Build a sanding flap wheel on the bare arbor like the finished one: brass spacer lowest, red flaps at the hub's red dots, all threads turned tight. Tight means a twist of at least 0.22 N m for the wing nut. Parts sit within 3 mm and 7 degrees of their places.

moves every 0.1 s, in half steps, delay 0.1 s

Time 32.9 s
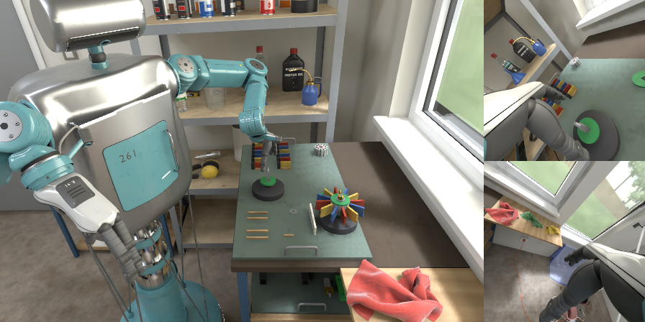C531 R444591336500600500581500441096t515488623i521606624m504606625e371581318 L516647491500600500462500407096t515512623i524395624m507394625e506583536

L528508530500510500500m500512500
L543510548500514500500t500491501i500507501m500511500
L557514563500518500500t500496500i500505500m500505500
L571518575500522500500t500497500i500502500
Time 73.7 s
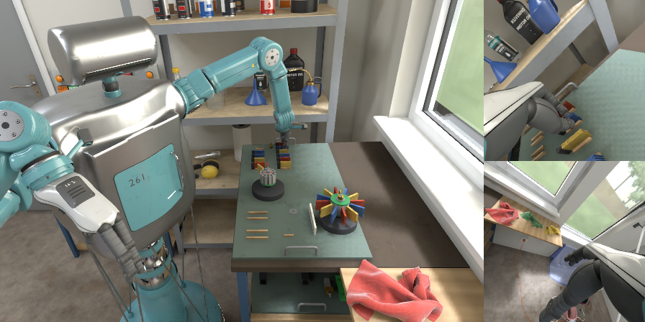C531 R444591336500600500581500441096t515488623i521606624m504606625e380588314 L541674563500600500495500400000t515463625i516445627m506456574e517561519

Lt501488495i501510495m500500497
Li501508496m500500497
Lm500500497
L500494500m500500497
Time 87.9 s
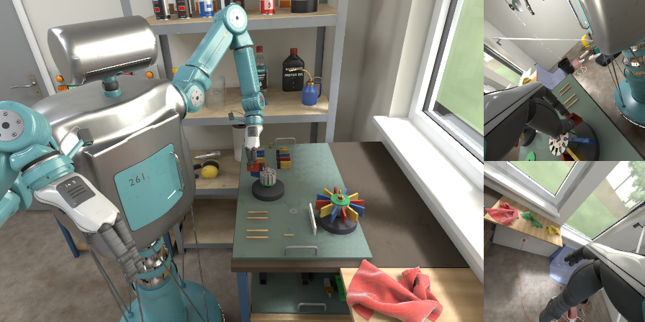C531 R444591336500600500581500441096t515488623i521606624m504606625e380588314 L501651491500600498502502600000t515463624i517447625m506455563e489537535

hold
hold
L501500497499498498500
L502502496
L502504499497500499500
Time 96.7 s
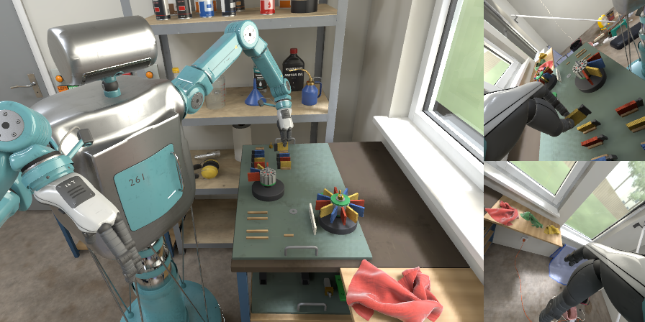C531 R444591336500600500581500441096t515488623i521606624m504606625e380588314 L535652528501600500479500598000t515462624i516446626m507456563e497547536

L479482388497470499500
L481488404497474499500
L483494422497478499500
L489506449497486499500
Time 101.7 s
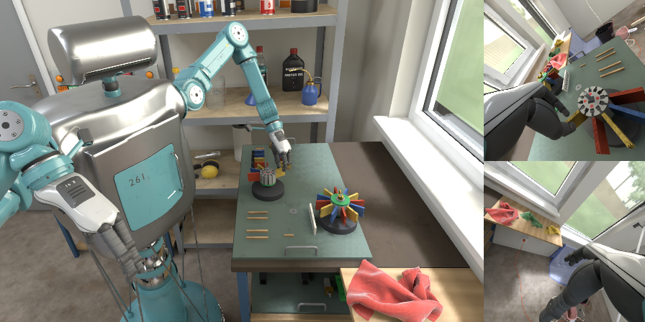C531 R444591336500600500581500441096t515488623i521606624m504606625e380588314 L529659497504600498451503587006t515468624i515438626m506457571e489552545

L500460500501498502500m500500502
L500456500502500503500m500500502
L500460500503500505500m500500502
L500470500
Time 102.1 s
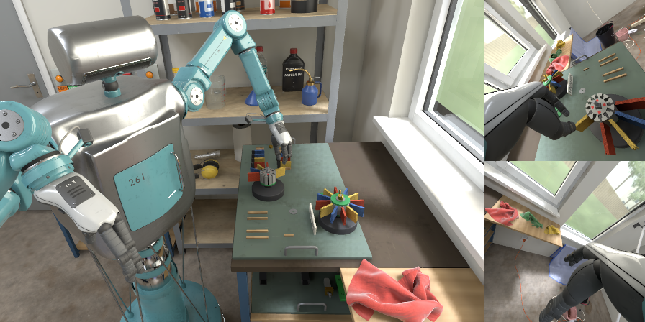C531 R444591336500600500581500441096t515488623i521606624m504606625e380588314 L529650497502600499451502587006t515468624i515438626m506457573e488543540

L502484499
L500496500
hold
hold
hold
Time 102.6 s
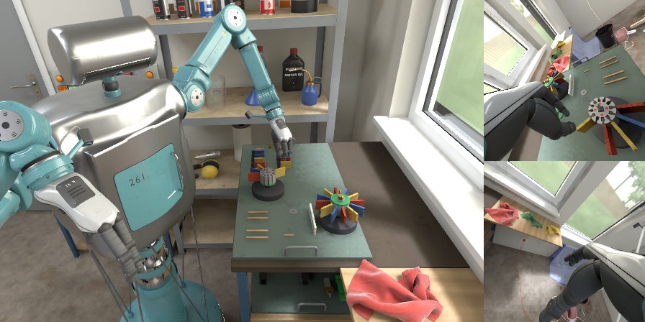C531 R444591336500600500581500441096t515488623i521606624m504606625e380588314 L529647497501600500451501587006t515468624i515438626m506457574e488538536

R500494500 L500502500
R498484501e497484502 Le509500506
R498474501e493472505 Le512500514
R498468501e492468506 L500502500501500502500e510502522
R500470500e496470505 L500502500e507506524
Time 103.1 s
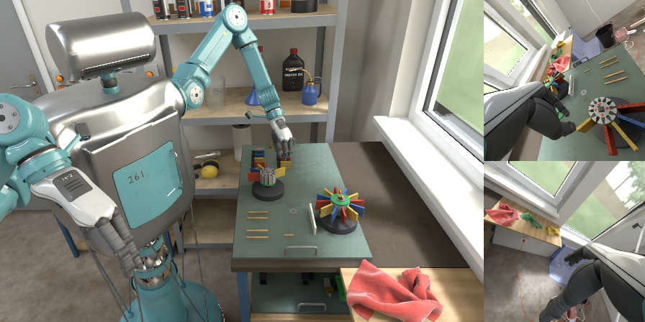C531 R444588336500600500581500441096t515488623i521606624m504606625e380585314 L529647497501600500451501587006t515468624i515438626m506457574e489537537

R502472499e498472504 L501500502500500500500e505504521
R502478499e498478504 L500498500e503502515
R502488499 Le501502509
L500500500
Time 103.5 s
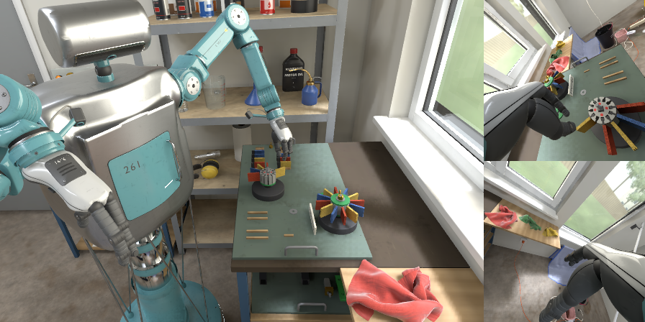C531 R444582336500600500581500441096t515488623i521606624m504606625e379579315 L529647497500600500451500587006t515468624i515438626m506457574e491538542

hold
hold
hold
L502506513500506500500
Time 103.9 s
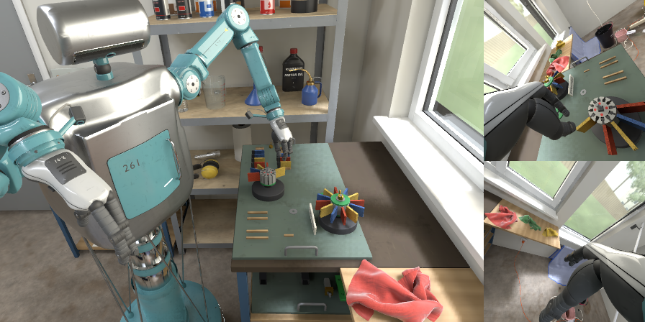C531 R444582336500600500581500441096t515488623i521606624m504606625e379578315 L529648497501600500451500587006t515468624i515438626m506457574e491538542

L508514529500512500500
L513526547500518500500
L516534562500524500500
L517542578500532500500
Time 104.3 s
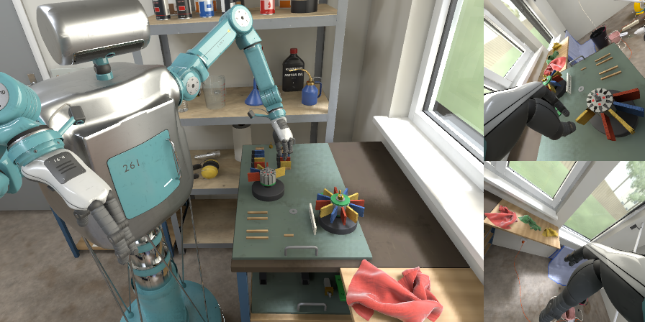C531 R444581336500600500581500441096t515488623i521606624m504606625e379578315 L531650503501600500458500591006t515468624i515438626m506457574e494539540

L521546587500536500500
L522548592500536500500
L520548590500536500500
L516542581501532502500
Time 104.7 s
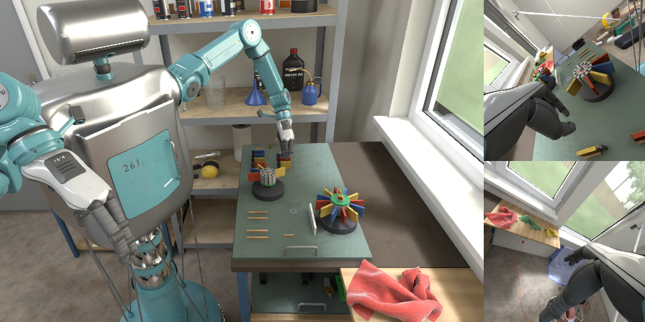C531 R444581336500600500581500441096t515488623i521606624m504606625e379578315 L535660521501600499482501598006t515468624i515438626m506457574e501550540

L515534568503526501500
L512524550502518499500
L508516533502512499500
L506508515
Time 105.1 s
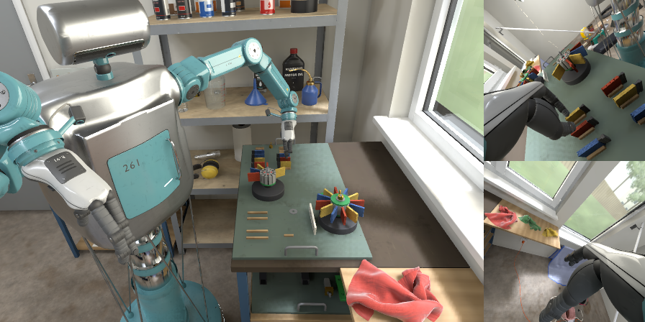C531 R444581336500600500581500441096t515488623i521606624m504606625e379578315 L538668535500600499502501600006t515468624i515438626m506457574e501566543

L503504505500502500500
hold
hold
hold
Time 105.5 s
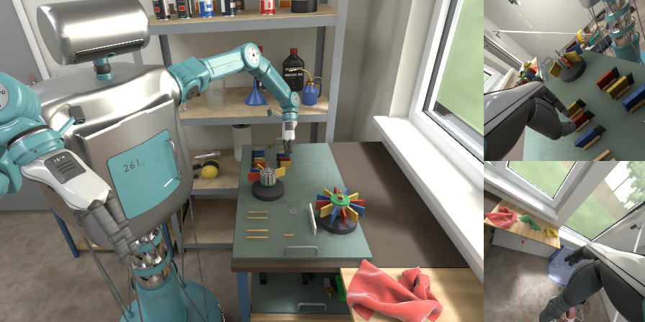C531 R444581336500600500581500441096t515488623i521606624m504606625e379578315 L539669537500600499505501600006t515468624i515438626m506457574e500570545

L500510500502500499500
L501522502
L501528502
L500524500t501497500i501504500
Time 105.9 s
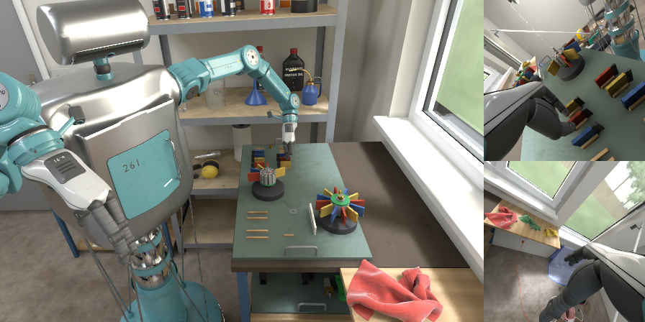C531 R444581336500600500581500441096t515488623i521606624m504606625e379578315 L539672538500600500505500600006t515468624i515438626m506457574e499572545

L500514500t501495500i501507500
Lt500495500
Lt500496500i501507499
Lt500496500i501506499
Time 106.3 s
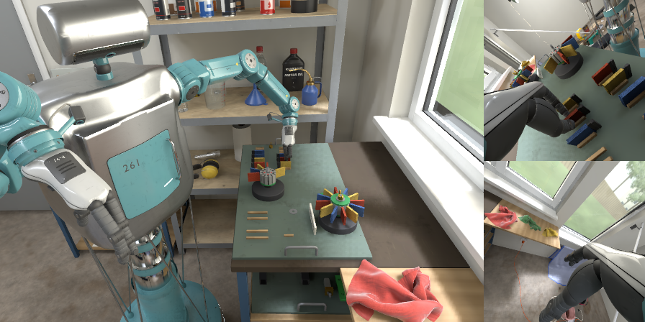C531 R444581336500600500581500441096t515488623i521606624m504606625e379578315 L539674538500600500505500600000t515464624i516444626m506457574e498576547

Lt500499499i500503499
Lt501495498i501506498m500500499
Lt501490496i502510496m500500497
Lt501489496i502510496
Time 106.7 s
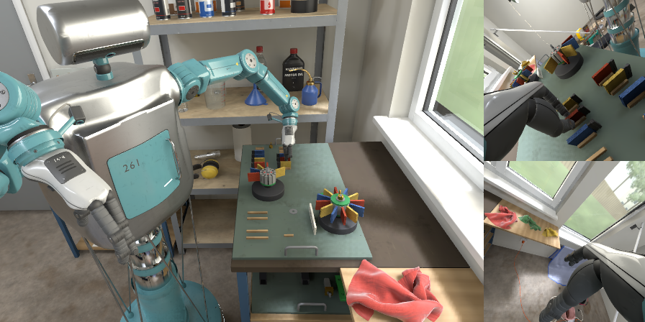C531 R444581336500600500581500441096t515488623i521606624m504606625e379578315 L539674538500600500505500600000t515463624i517446626m506457574e498576547

L500496500i501510496m500500497
L500490500m500500497
L500482500m500500497
L499474498t501491497m500500497
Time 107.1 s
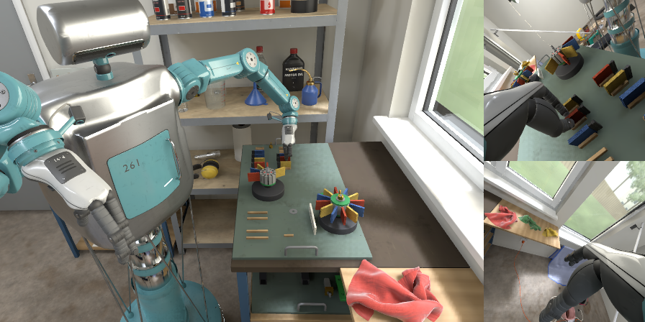C531 R444581336500600500581500441096t515488623i521606624m504606625e379578315 L539673538500600500505500600000t515462624i516446625m506456569e498575546

L498460489
L496444473m500500497
L492436445
L485438418497498499500m500500497
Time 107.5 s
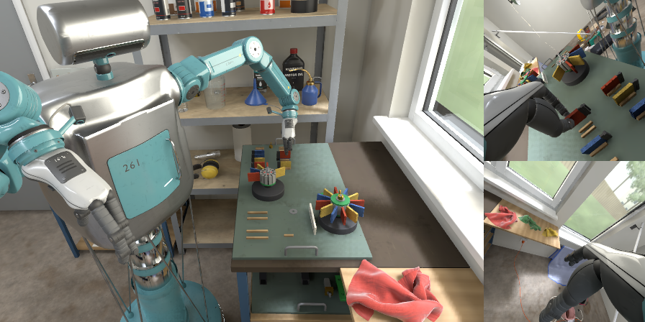C531 R444581336500600500581500441096t515488623i521606624m504606625e379578315 L539663534500600500505500600000t515462624i516446625m506456566e502563542

L483444400497496499500e504414463
L480452390498496501500
L480458385497496502500m500499498
L482462389
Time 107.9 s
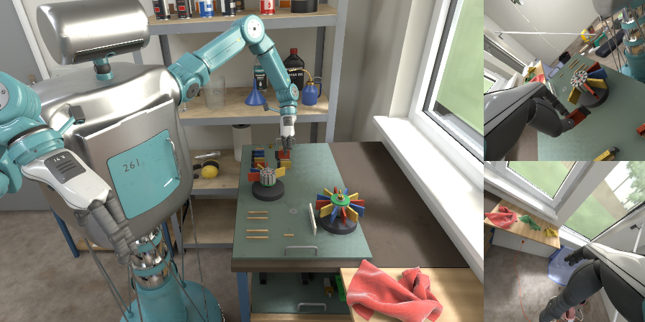C531 R444581336500600500581500441096t515488623i521606624m504606625e379578315 L534652512501600500503500600000t515462624i516446625m506456564e503545535

L484476402496498501500
L486492420
L491508448
L496518473
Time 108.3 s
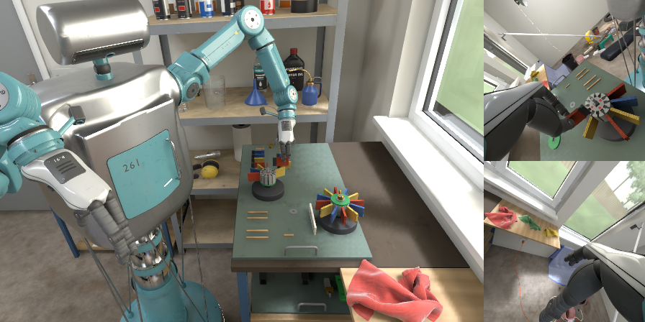C531 R444581336500600500581500441096t515488623i521606624m504606625e379578315 L531648492500600498501502600000t515462624i516446625m506455562e503538530

L498514489
L501506497
hold
hold
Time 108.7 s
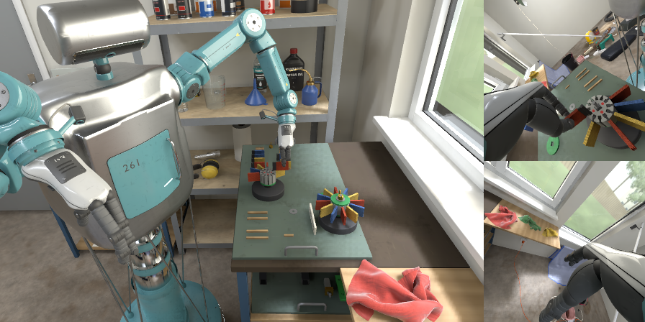C531 R444581336500600500581500441096t515488623i521606624m504606625e379578315 L530650490500600497501503600000t515462624i516446625m506455562e504541531

hold
L500504500498500501500
L501508497497500502500
L501508497
L502506496
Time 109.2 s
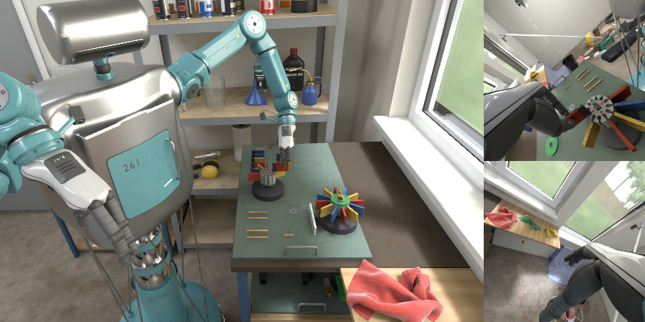C531 R444581336500600500581500441096t515488623i521606624m504606625e379578315 L530652490499600496501504600000t515462624i516446625m506455562e505542531

hold
L500504500
hold
L501502504
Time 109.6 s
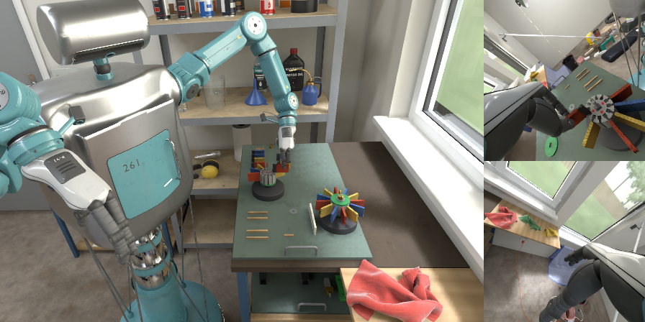C531 R444581336500600500581500441096t515488623i521606624m504606625e379578315 L530652489499600496501504600000t515462624i516446625m506455562e505543531

hold
L502500503
L500502500
hold
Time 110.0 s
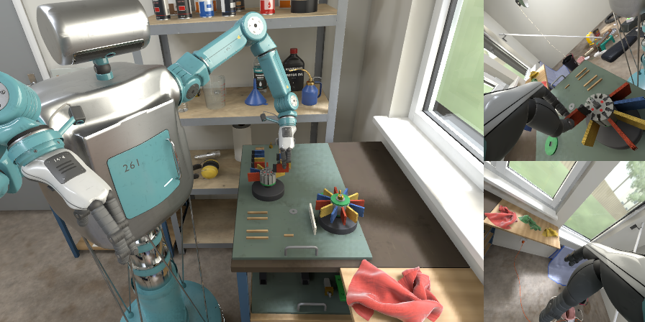C531 R444581336500600500581500441096t515488623i521606624m504606625e379578315 L531653490499600496501504600000t515462624i516446625m506455562e505543531

L499504498
hold
L499502498
hold
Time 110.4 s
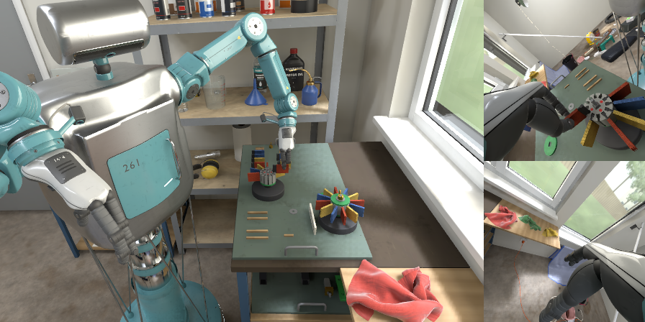C531 R444581336500600500581500441096t515488623i521606624m504606625e379578315 L531653490499600496501504600000t515462624i516446625m506455562e505544531

hold
L500500500
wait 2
L500510500498502501500
L500520500499502503500
L501526502499500503500
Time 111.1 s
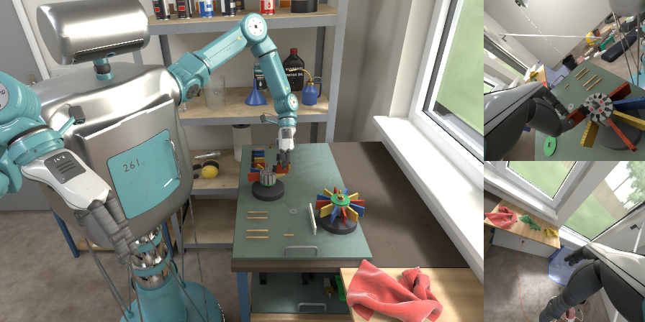C531 R444581336500600500581500441096t515488623i521606624m504606625e379578315 L530654490499600496502505600000t515462624i516446625m506455562e506545532

L501528502
L500524500
L500520500t500493498i501508497
Lt500498499i500503499
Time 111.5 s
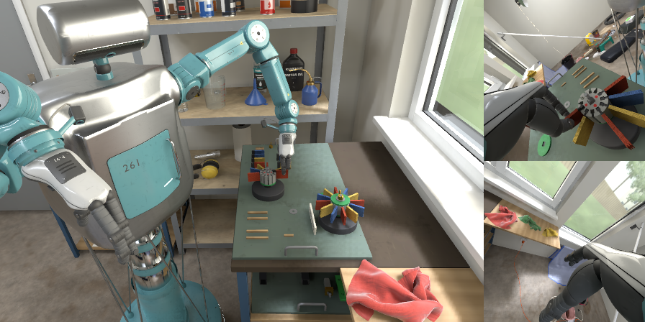C531 R444581336500600500581500441096t515488623i521606624m504606625e379578315 L530660490498600495502505600000t515462624i516446625m506455562e507550533

L500504500t500501500i500499500
Lt500501500i500499500
Lt501501500i500498500
Lt501502500i500498500
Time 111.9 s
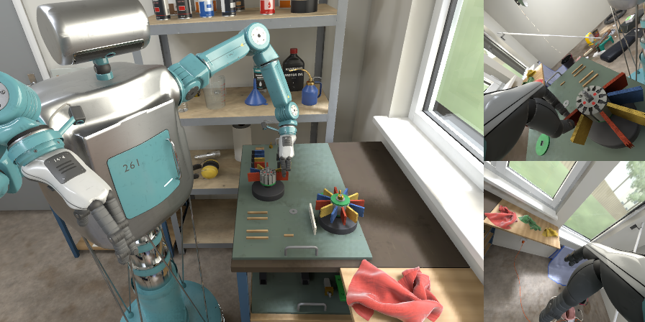C531 R444581336500600500581500441096t515488623i521606624m504606625e379578315 L530661490498600495501505600000t515464624i516445626m506455562e507552533

Lt500504500i499496500
Li499495500m500500502
Lt499501500
Li500497500m500500505
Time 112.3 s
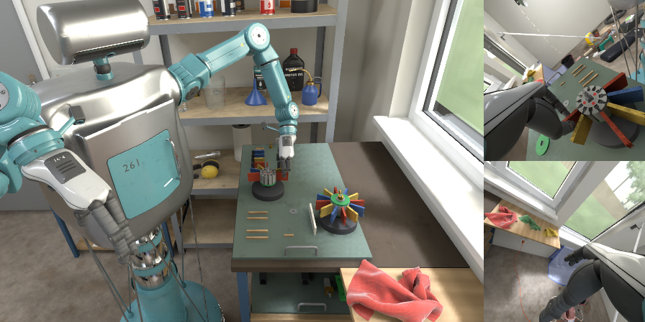C531 R444581336500600500581500441096t515488623i521606624m504606625e379578315 L530661490498600495501505600004t515467624i516441626m507455563e507552533

L500498500t500500501m500503506
L500492500i500499500m500501507
L500486500
L499478498m500499504
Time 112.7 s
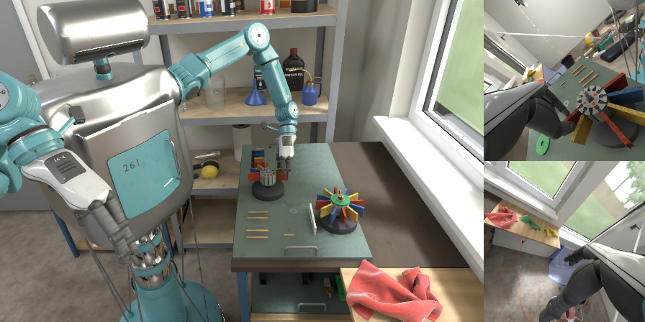C531 R444581336500600500581500441096t515488623i521606624m504606625e379578315 L531661490498600495502505600005t515468625i516438626m507457570e507551533

L498472501
L502468511
L504472527
L507486549501502502500
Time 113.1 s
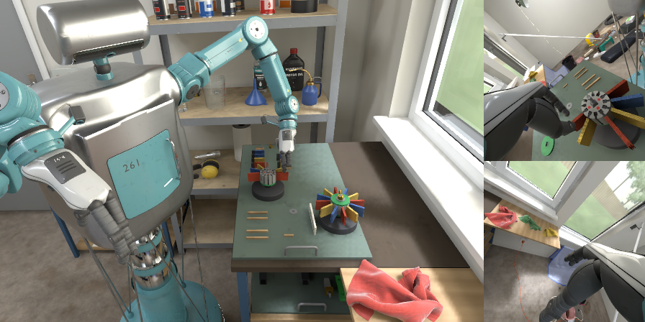C531 R444581336500600500581500441096t515488623i521606624m504606625e379578315 L531655491498600495501505600005t515468625i516438626m507457574e506546532

L510502571503502501500e498502504
L513518590e497518514
L514528602503502498500e497534521
L515534606e500548524
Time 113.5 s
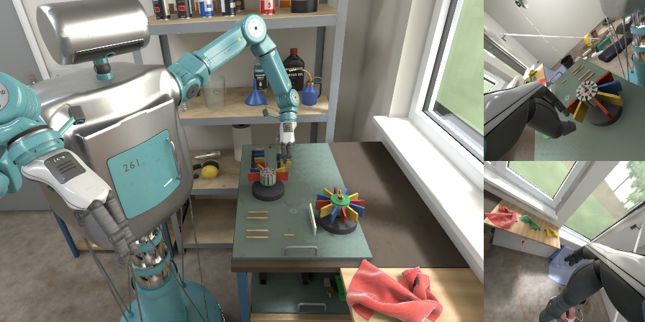C531 R444581336500600500581500441096t515488623i521606624m504606625e379578315 L533654505498600496502504600005t515468625i516438626m507457574e505546533

L515534606503502498500
L516534608
L515534604503502498500
L514530592
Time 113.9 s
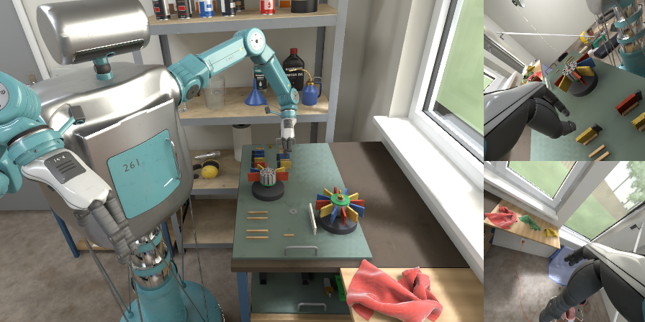C531 R444581336500600500581500441096t515488623i521606624m504606625e379578315 L537661528499600498504502600005t515468625i516438626m507457574e504557539

L513526576503500498500
L507524553
L503520529
L502514513
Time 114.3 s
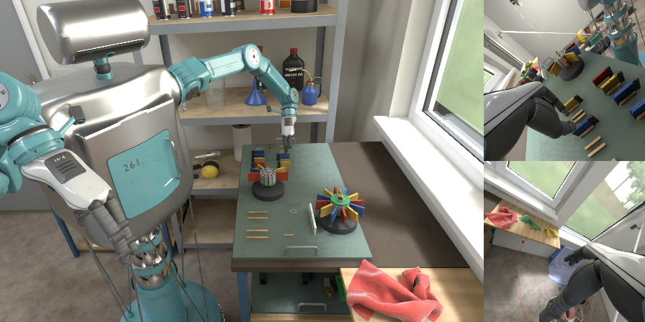C531 R444581336500600500581500441096t515488623i521606624m504606625e379578315 L539667544500600499505501600005t515468625i516438626m507457574e500571545

L503506505
hold
hold
L500500500
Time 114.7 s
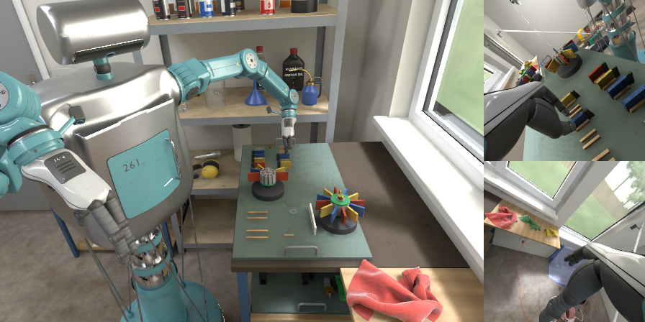C531 R444581336500600500581500441096t515488623i521606624m504606625e379578315 L540669546500600499504501600005t515468625i516438626m507457574e498575546

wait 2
L500510500503502501500
L500520500
L500524500500502500500
L500524500t500496500i500503500
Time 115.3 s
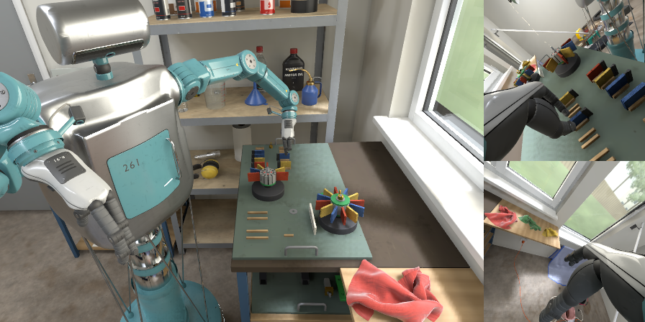C531 R444581336500600500581500441096t515488623i521606624m504606625e379578315 L539671546500600501505499600005t515468625i516438626m507457574e497578547

L500516500t500493500i500505500
Li500505500
Lt500494500i501506500
Lt500494500i501506500
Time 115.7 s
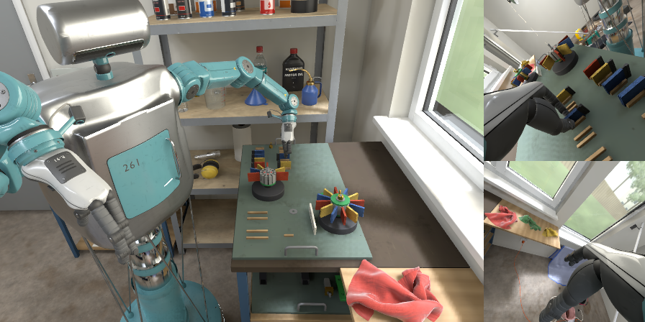C531 R444581336500600500581500441096t515488623i521606624m504606625e379578315 L539675546500600500506500600000t515462625i516442626m507456574e495583548

Lt500495499i500504499
Lt501492497i501507497m500500499
Lt501488495i502511495m500500497
L500500500
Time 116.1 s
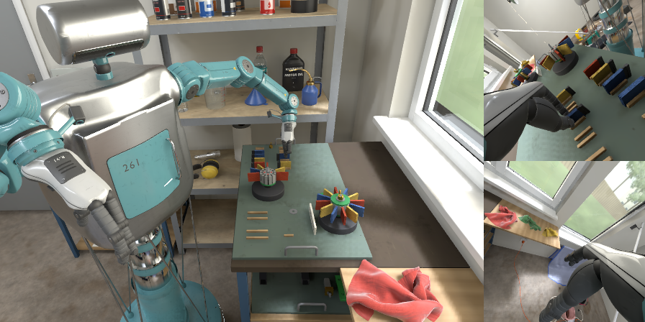C531 R444581336500600500581500441096t515488623i521606624m504606625e379578315 L539675546500600500506500600000t515461625i516444626m507456574e495583548

L500494500m500500497
L500488500m500500497
L500482500m500500497
L499474498
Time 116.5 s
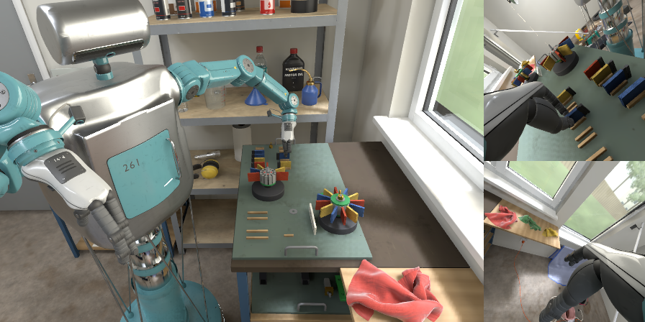C531 R444581336500600500581500441096t515488623i521606624m504606625e379578315 L540673546500600500506500600000t515460625i516444626m507456570e495581548

L499458488500502500500m500500497
L498444475500506500500
L493438447500512500500
L485436418498516501500m500500497e529400451
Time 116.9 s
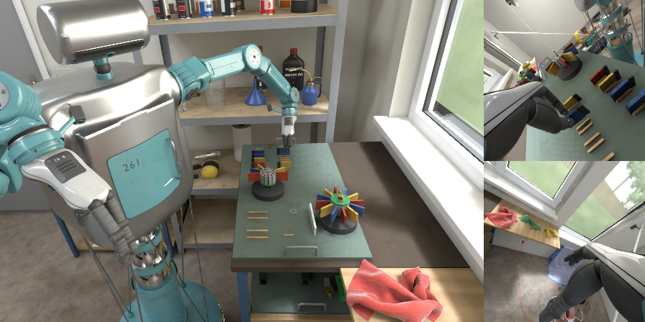C531 R444581336500600500581500441096t515488623i521606624m504606625e379578315 L539665544500600501508499600000t515460625i516444626m507456566e502568543

L482446399498520501500e523410448
L480460385498524501500
L480472378497526502500m500499499
L481478377497526502500
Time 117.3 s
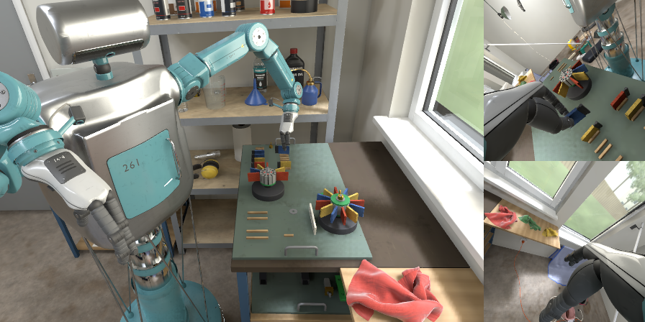C531 R444581336500600500581500441096t515488623i521606624m504606625e379578315 L535654523500600500522500597000t515460625i516444626m507456564e507548532

L480480378497526502500
L480480383497526502500e520472448
L484486395498524501500
R500500500 L486494413498520501500
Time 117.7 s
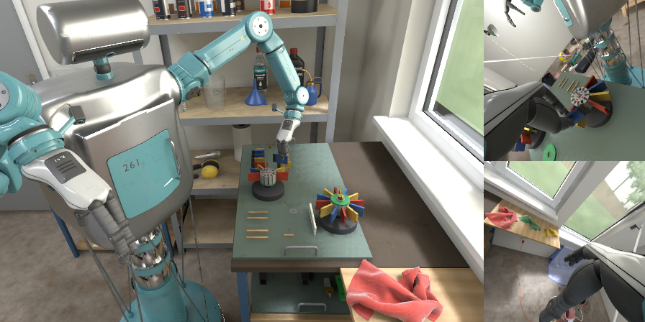C531 R444581336500600500581500441096t515488623i521606624m504606625e379578315 L531649497499600499541501591000t515460625i516444626m507455563e510540522

L491506441496512501500
L495514467497506499500
L498512487
hold
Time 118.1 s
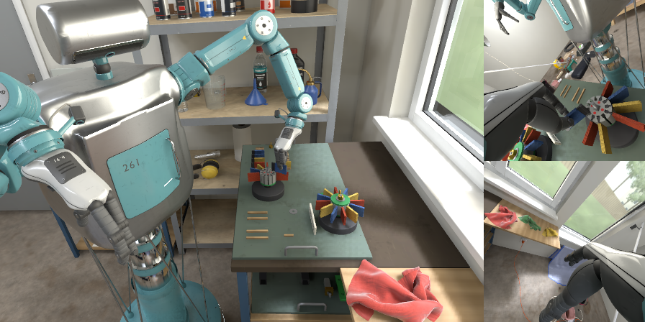C531 R444581336500600500581500441096t515488623i521606624m504606625e379578315 L528650484499600498550502587000t515460625i516444626m507455563e513540515

L500502500
hold
L500500500
hold
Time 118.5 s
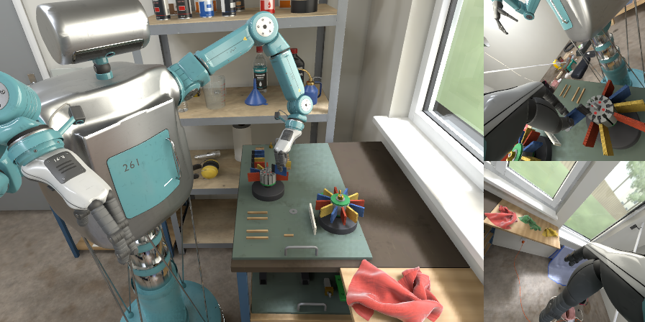C531 R444581336500600500581500441096t515488623i521606624m504606625e379578315 L528651483499600498550502586000t515460625i516444626m507455563e513541515

hold
L501502502498502501500
L501506502497502502500
L500508500497500502500
L502506499
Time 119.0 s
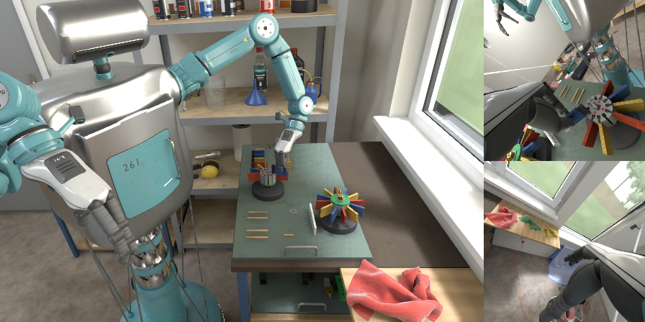C531 R444581336500600500581500441096t515488623i521606624m504606625e379578315 L528651483498600497551504586000t515460625i516444626m507455563e514542516

L501504497
hold
L501502502
hold
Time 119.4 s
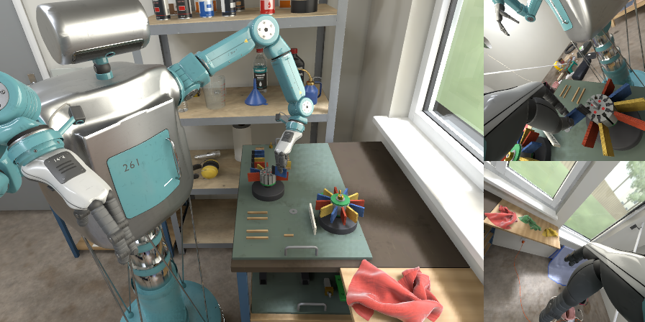C531 R444581336500600500581500441096t515488623i521606624m504606625e379578315 L528652483497600496551505586000t515460625i516444626m507455563e514543516

L502502503
hold
hold
L499502498
